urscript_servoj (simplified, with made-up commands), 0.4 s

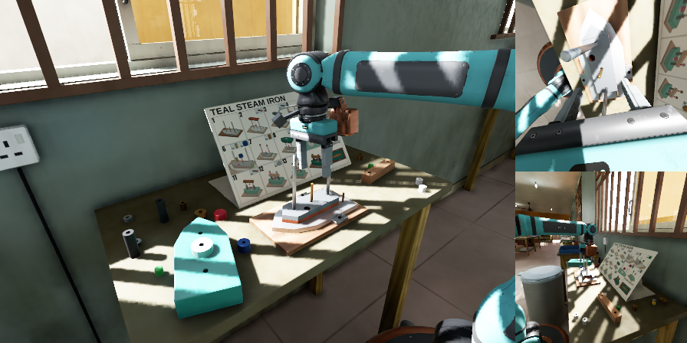R joints -28 -16 106 2 96 110, 414 198 139, -11 -2 -99, 98 14 -11, 70. Camera -101 584 448, 82 -37 -44, -43 -90 -5
servoj([-0.4931, -0.2828, 1.8580, 0.0338, 1.6680, 1.9199])
rq_move(92)

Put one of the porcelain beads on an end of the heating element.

servoj([-0.3058, -0.3642, 1.8877, 0.0356, 1.6999, 1.7321])
